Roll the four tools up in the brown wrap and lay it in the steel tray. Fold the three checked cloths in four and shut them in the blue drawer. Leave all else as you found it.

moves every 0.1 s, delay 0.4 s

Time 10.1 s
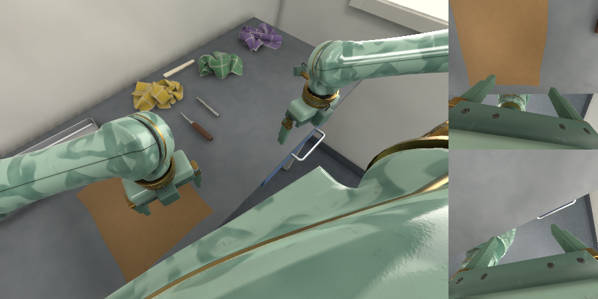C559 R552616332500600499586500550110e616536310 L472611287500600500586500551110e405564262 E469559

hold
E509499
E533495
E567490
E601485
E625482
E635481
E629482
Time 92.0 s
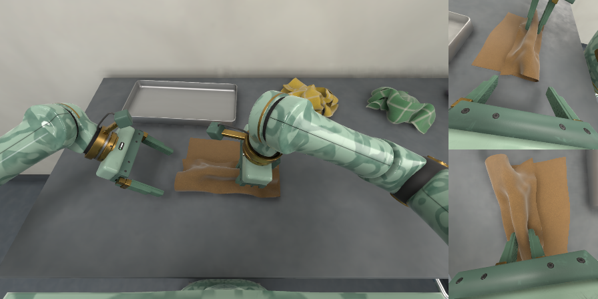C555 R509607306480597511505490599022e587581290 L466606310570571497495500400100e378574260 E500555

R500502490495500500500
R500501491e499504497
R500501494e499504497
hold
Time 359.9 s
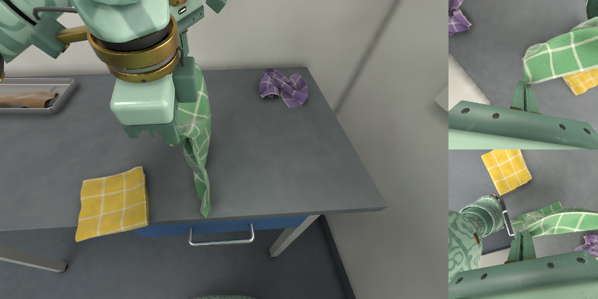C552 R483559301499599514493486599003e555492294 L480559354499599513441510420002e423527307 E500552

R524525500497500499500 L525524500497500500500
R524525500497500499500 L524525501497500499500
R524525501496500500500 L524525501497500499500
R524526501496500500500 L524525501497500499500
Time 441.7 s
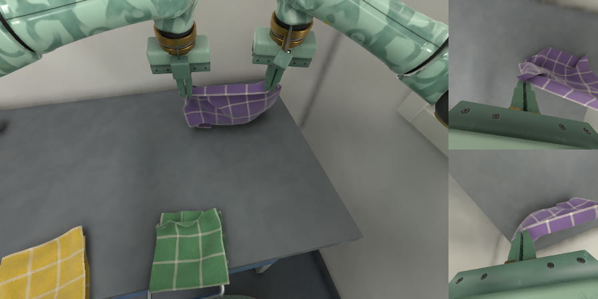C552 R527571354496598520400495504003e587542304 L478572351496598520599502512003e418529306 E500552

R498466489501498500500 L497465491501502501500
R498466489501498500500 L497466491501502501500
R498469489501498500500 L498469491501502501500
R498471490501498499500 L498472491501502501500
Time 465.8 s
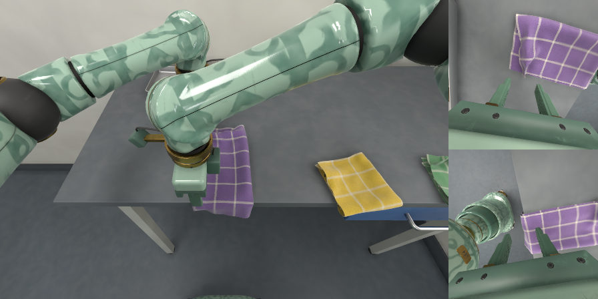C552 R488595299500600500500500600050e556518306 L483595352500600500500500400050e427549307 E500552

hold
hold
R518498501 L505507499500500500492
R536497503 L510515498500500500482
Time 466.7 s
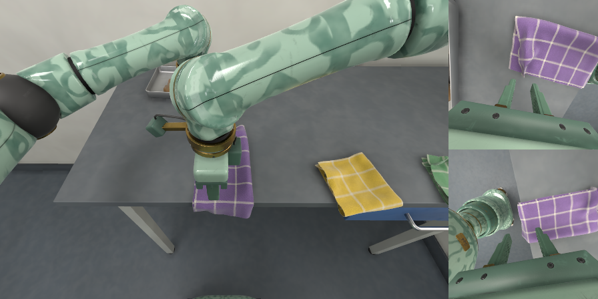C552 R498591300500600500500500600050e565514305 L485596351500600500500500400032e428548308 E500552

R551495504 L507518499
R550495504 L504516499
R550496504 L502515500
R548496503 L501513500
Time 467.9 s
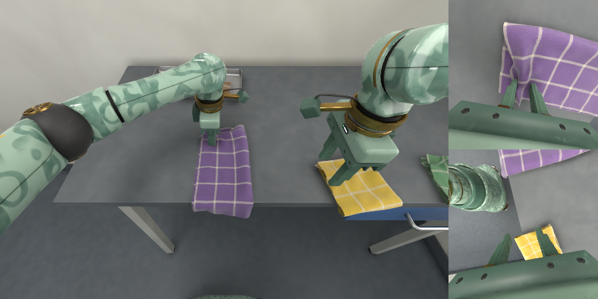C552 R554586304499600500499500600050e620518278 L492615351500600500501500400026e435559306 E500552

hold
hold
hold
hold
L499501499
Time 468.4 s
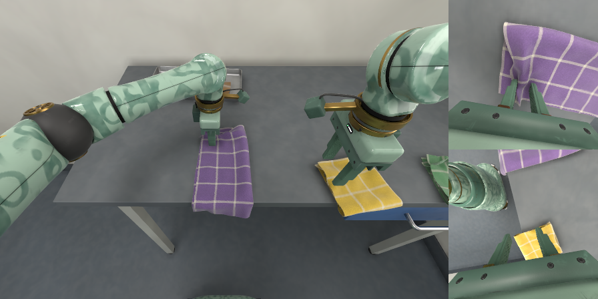C552 R554586304500600500499500600050e621519277 L492615351500600500501500400026e435559306 E500552

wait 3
L500501501500500500505
L499501502500500500511
L499501503
L500501503500500500506
L500501504
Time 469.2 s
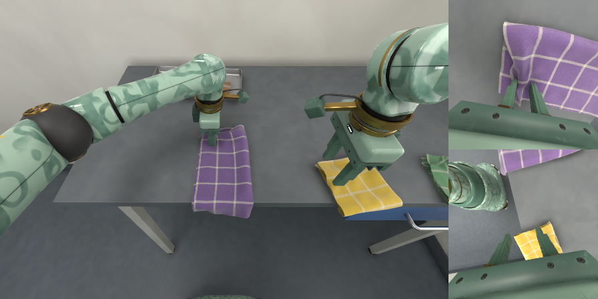C552 R555586304500600500500500600050e621519277 L492615351500600500501500400026e435559306 E500552

L500501504500500500506
L499501504
L499501504500500500507
L499501504
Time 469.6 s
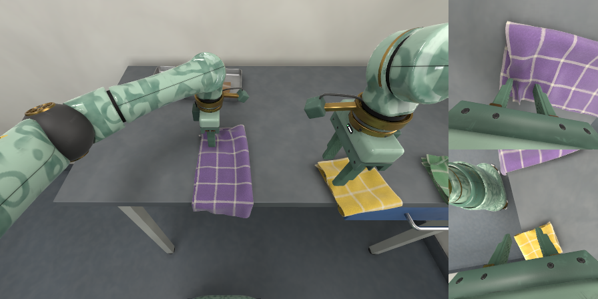C552 R555586304500600500500500600050e621519277 L492615352500600500500500400043e436559306 E500552

L500501503500500500503
L500501503
hold
hold
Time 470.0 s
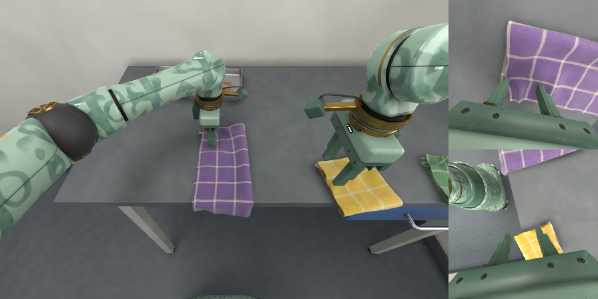C552 R555586304500600500500500600050e621519277 L492615354500600500500500400055e437559306 E500552

L499501501
hold
hold
hold
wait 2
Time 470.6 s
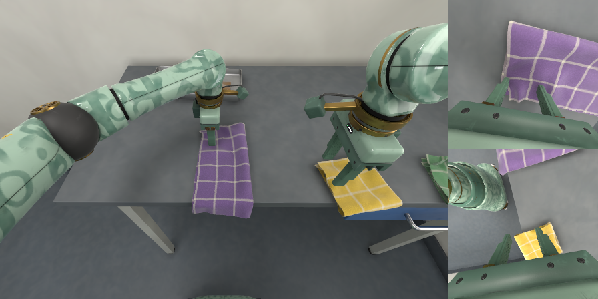C552 R555586304500600500500500600050e621519277 L491615355500600500500500400058e438559306 E500552

L499490499
L498479499500499500503
L495471498
L492470497
L491472496
L493476496
L493479497
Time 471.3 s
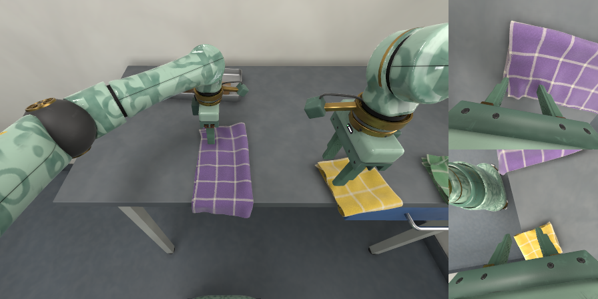C552 R555586304500600500500500600050e621519277 L491611354500600500501500400061e437557307 E500552

L494482497
L496489498
hold
hold
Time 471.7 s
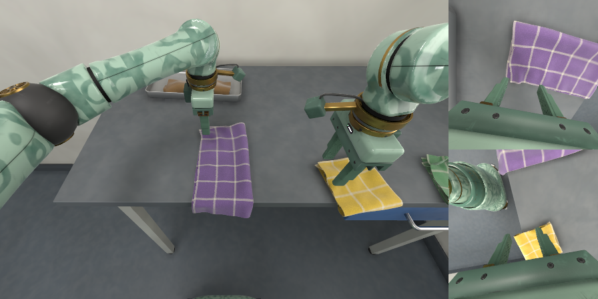C552 R555586304500600500500500600050e621519277 L488600353500600500501500400061e432551308 E500552

hold
B499499500
B495494500
B489487501
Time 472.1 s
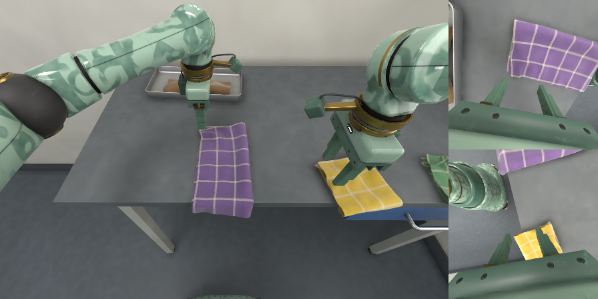C552 R555586304500600500500500600050e621519277 L486595353500600500501500400061e430548308 E500552

B484480501
B479475501
B475470501
B471466502
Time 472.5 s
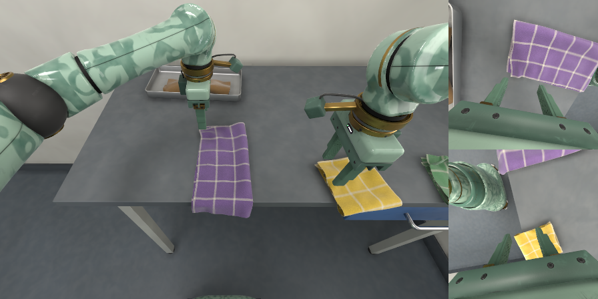C552 R555586304500600499500501600050e622519277 L487595353500600500501500400061e431548308 E500552

B469463502
B468461502
B468461502
B469463502
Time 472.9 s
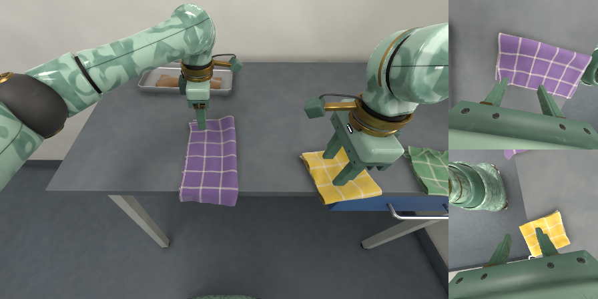C552 R555586304500600500500500600050e621519277 L487595353500600500501500400061e430548308 E500552

B471465502
B474469501
B479474501
B484480501
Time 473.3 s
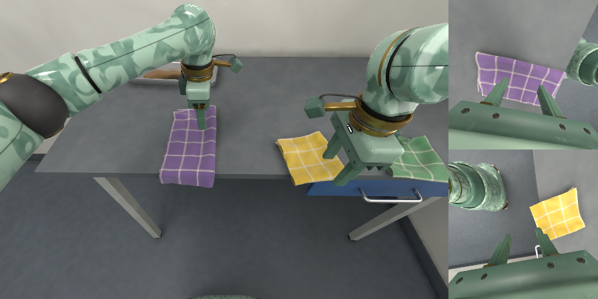C552 R554586304500600500500500600050e621519277 L486595353500600500501500400061e430548308 E500552

B489486501
B494493500
hold
hold
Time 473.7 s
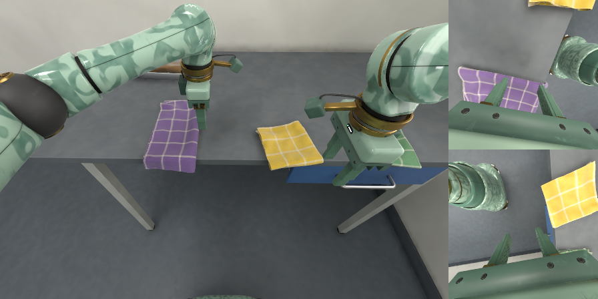C552 R554586304500600500500500600050e621519277 L486595353500600500501500400061e430548308 E500552

hold
hold
L495500495507500500500
L489502491514500500503
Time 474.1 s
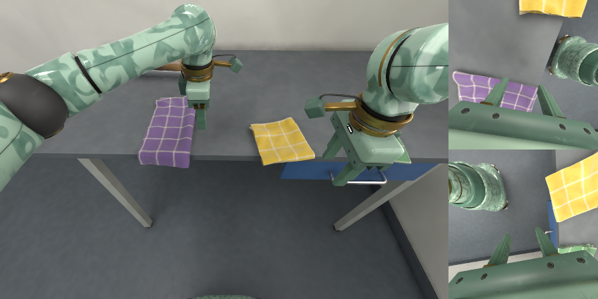C552 R554586304500600500500500600050e621519277 L486595353500600500501500400061e430548308 E500552

L485503488518500500500
L486502487518500500500
L487501487518501500500
L487501488517501500500
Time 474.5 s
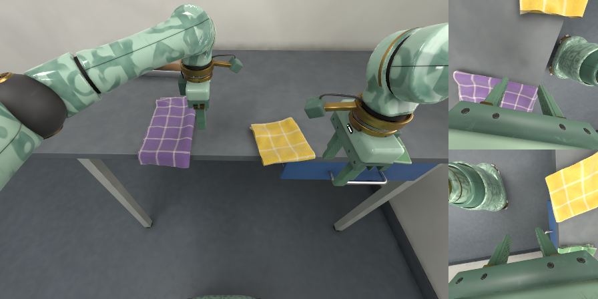C552 R554586304500600500500500600050e621519277 L486595352500600504501504400061e428548308 E500552

L487502488517500500500
L487502488517500500500
L487502488517501500500
L487502488518501500500
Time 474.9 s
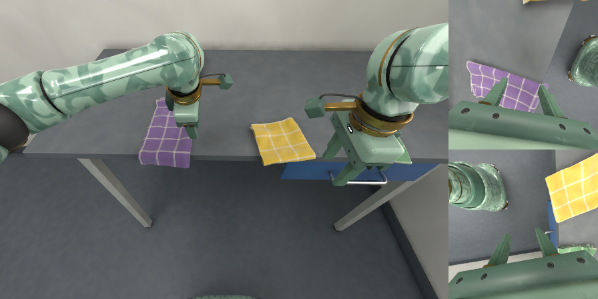C552 R555586304500600500500500600050e621519277 L480596348500595530501530405064e414552303 E500552

L487503488518500500500
L488504488518500500500
L488505488518500500500
L488506488517500500500
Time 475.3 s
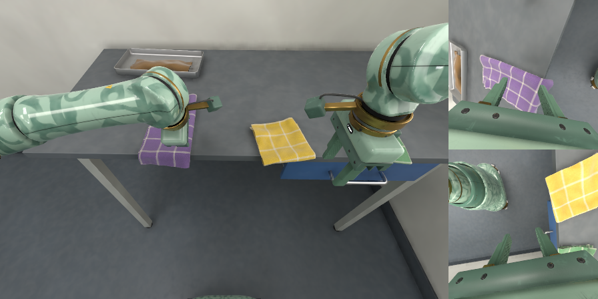C552 R555586304500600500500500600050e621519277 L474596343500585553500553415064e404556298 E500552

L489506488517500500500
L490507488518500500500
L490508489518500500500
L490509489518500500503
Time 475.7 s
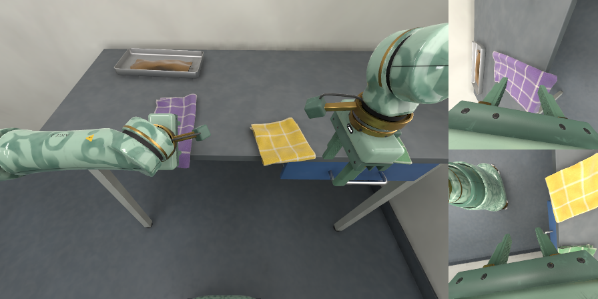C552 R555586304500600500500500600050e621519277 L469598338500568573500573432064e397562292 E500552

L490509489519500500500
L491509489519500500500
L492510490518501500500
L492511491518500500500
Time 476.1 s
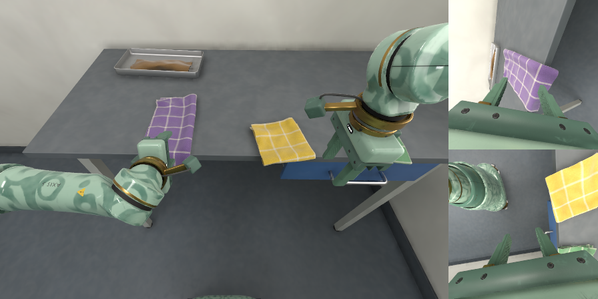C552 R555586304500600500500500600050e621519277 L465601333500548588500588452064e392569284 E500552

L492512491518500500500e503513491
L494513491517500500500
L495517493512501500500
L496521495
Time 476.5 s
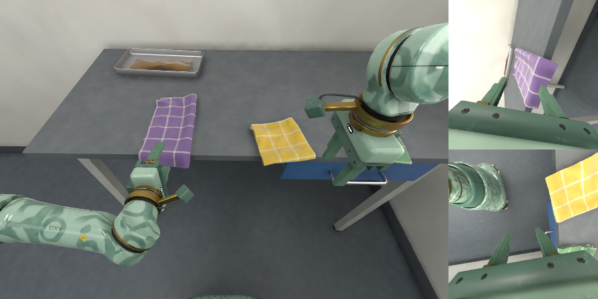C552 R555586304500600500500500600050e621519277 L461605329501523597500597477067e390576278 E500552

L498522497
L499520498
L499512499
hold
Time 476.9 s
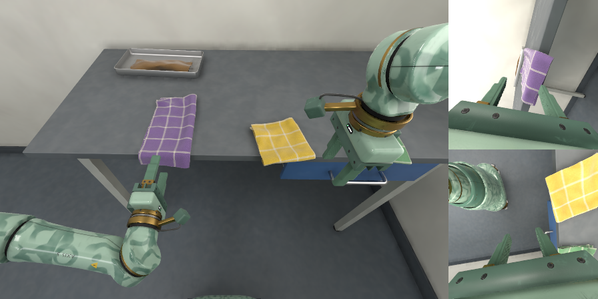C552 R555586304500600500500500600050e621519277 L458612326501501600500600499067e392581274 E500552

hold
hold
hold
hold
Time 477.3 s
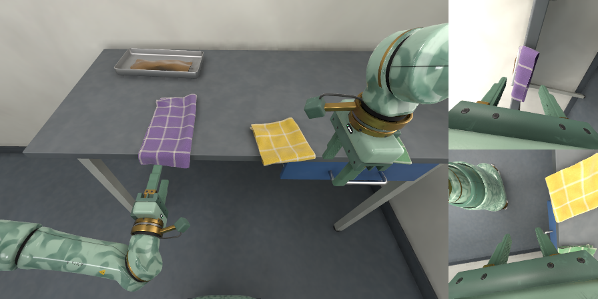C552 R555586304500600500500500600050e621519277 L457619325501500600500600500067e393585272 E500552

L501499500
hold
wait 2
L500499510e503496508
L500499521
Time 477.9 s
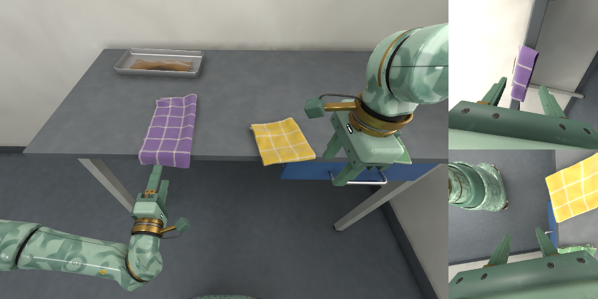C552 R555586304500600500500500600050e621519277 L457619325501500600500600500067e393585272 E500552

L500499527
L500498526
L500498523
L500498519500500500493
L500497511
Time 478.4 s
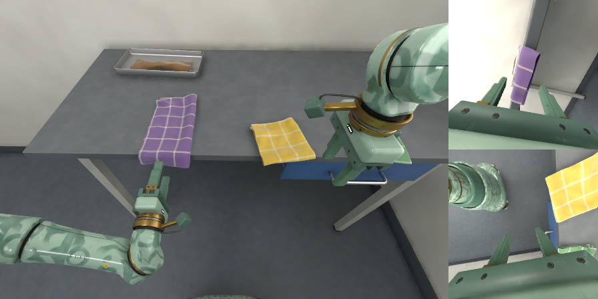C552 R555586304500600500500500600050e621519277 L457619329501500600500600500067e394583275 E500552

L500495504500500500494
L500494498
L500495495500500500494e499497502
L500496494
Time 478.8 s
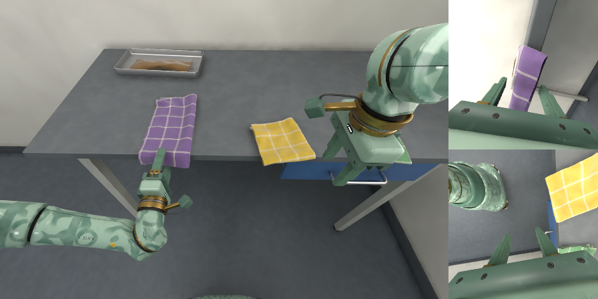C552 R555586304500600500500500600050e621519277 L457618339501500600500600500060e396581279 E500552

L500496495500500500491
L500495495
L500490494501500500487
L500489493
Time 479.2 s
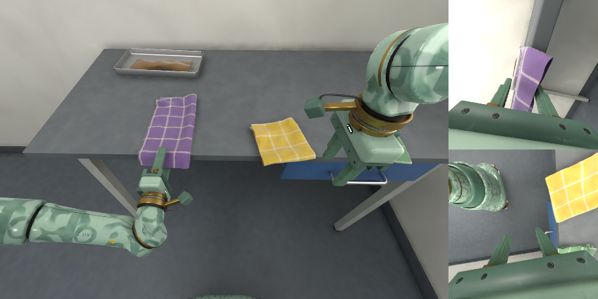C552 R555586304500600500500500600050e621519277 L458617339501500600500600500048e395580279 E500552

L500484492504500500485
L500483492
L500497496501500500500
hold
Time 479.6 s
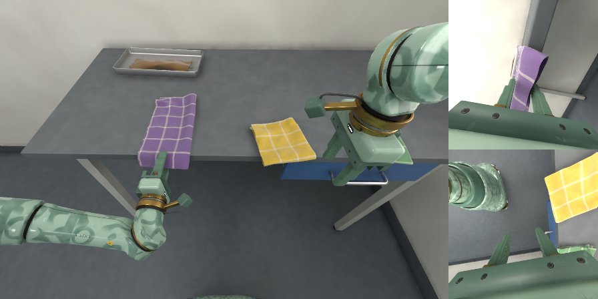C552 R555586304500600499500501600050e621518276 L458618337501503600500600497032e395579278 E500552

R500499496
hold
hold
hold
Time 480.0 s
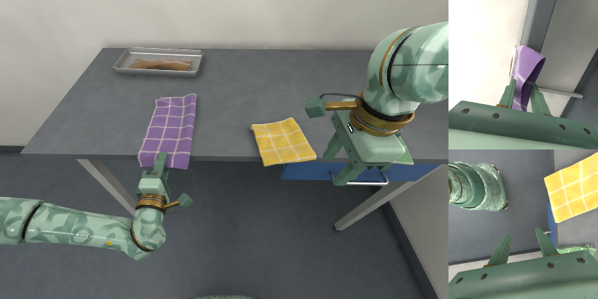C552 R555586304500600499500501600050e621518276 L458618338501505600499600495029e395579278 E500552

L500497496
L500497497
L500497498
L501498499501500500513
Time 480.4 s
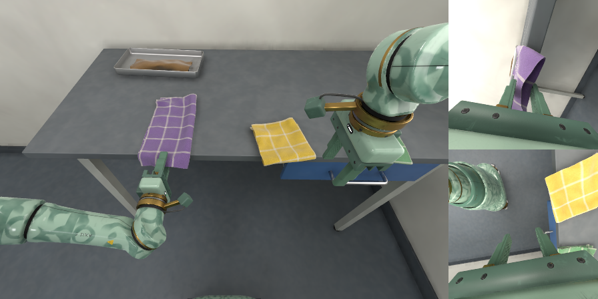C552 R554586304500600499500501600050e621518277 L458618338501505600499600495029e395579279 E500552

hold
L500500498
L499499497501500500500
L499498496504500499500
L499498494505499499500
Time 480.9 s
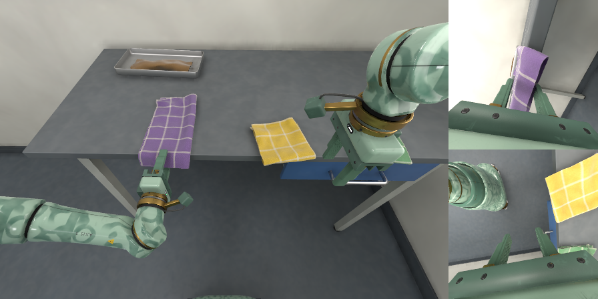C552 R554586304500600500500500600050e621519277 L458618339501504600499600496042e395579279 E500552

L500499494
L500496495
L500493497500500500497
L499490498
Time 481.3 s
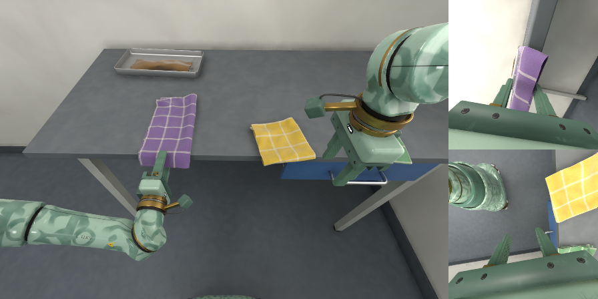C552 R554586304500600500500500600050e621519277 L458618338501501600500600499042e395580279 E500552

L499489499500500500495
L500490500e497494504
L500492500500500500492
hold
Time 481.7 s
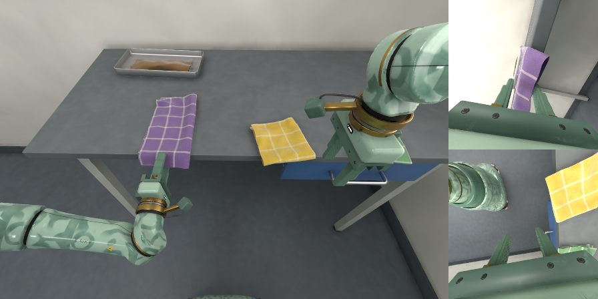C552 R554586304500600500500500600050e621519277 L458616336501500600500600500039e395581277 E500552

L500499500
L500501500
hold
hold
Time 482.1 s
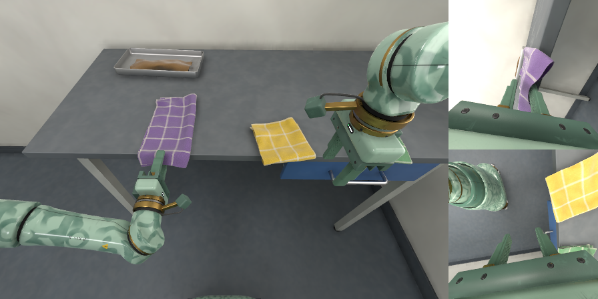C552 R554585304500600500500500600050e621518277 L457612336501500600500600500026e393579278 E500552

L500500499500500500489
L500502499
L500503499500500500482
L501504499
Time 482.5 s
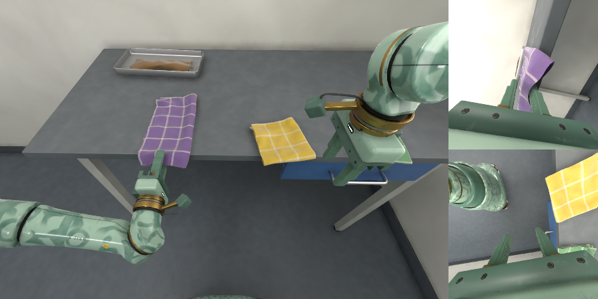C552 R554585304500600500500500600050e621518277 L457613336501500600500600500026e393579278 E500552

L500504499
hold
L500499500
hold
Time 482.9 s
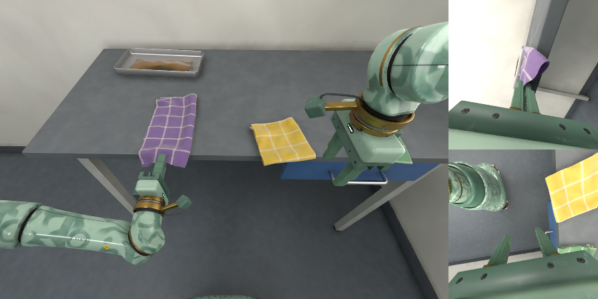C552 R554585304500600500500500600050e621518277 L457614336501500600500600500003e394579278 E500552

L500499500
hold
hold
L500496499498500500500
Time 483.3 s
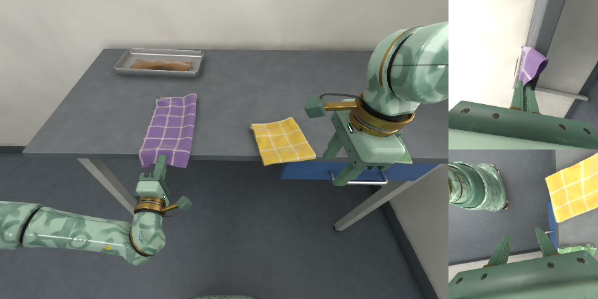C552 R554585304500600500500500600050e621518277 L458614336501500600500600500003e394580278 E500552

L501492498496500500500
L501490498494500500500
L500491498493500500500
L499490497492500500500
L500487497490500500500
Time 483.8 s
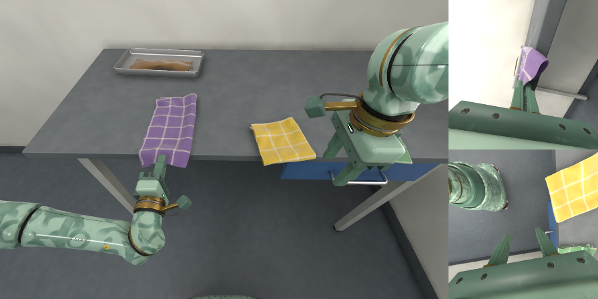C552 R554585304500600500500500600050e621518277 L457613335501502600500600498003e394579278 E500552

L500485496487500500500e491483503
L500484495485500500500e491481504
L500484494484500501500
L500484494483500501500
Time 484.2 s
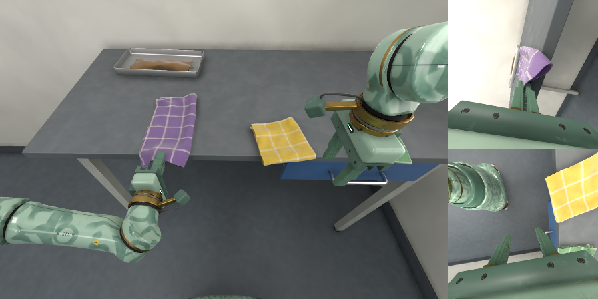C552 R554585304500600500500500600050e621518277 L458610334501513599500599487003e391576278 E500552

L500483494483500500500
L499483493482500500500
L500483492482500500500
L500484492482500500500
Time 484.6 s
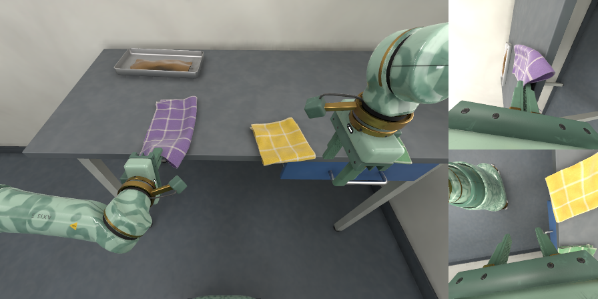C552 R554586304500600500500500600050e621519277 L458603333501534594499594466003e387569279 E500552

L500484493482499501500e500477512
L499485493482500501500
L499485493482500500500
L499485493482499500500
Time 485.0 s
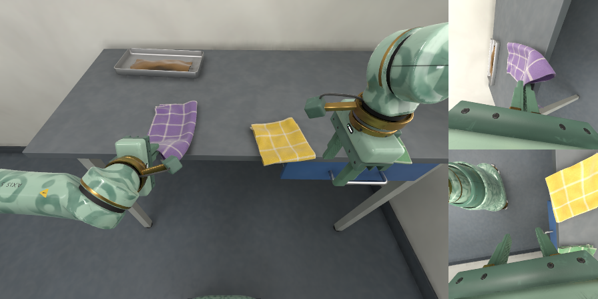C552 R554586304500600500500500600050e621518277 L458596330501556583500583444003e385562281 E500552

L500486493483499500500
L500487493483500501500
L500487494484500500500
L500488494485500500500
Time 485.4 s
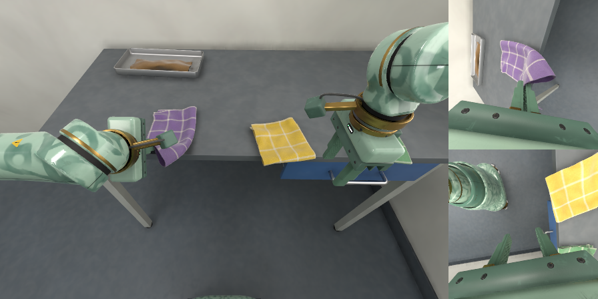C552 R554586304500600500500500600050e621518277 L457590327501575566499566425003e385553285 E500552

L500488495486500500500
L500489495487500501500
L500493497491499500500
hold
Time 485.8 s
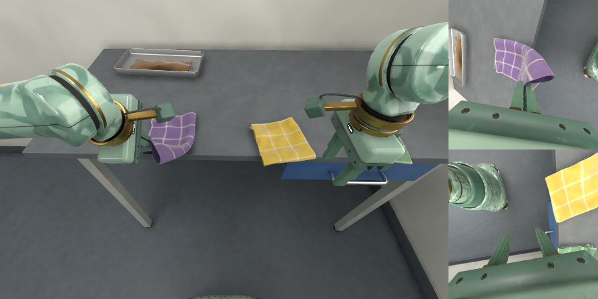C552 R554586304500600500500500600050e621518277 L458584324501588547499547412003e386544287 E500552

L499499499
hold
hold
hold
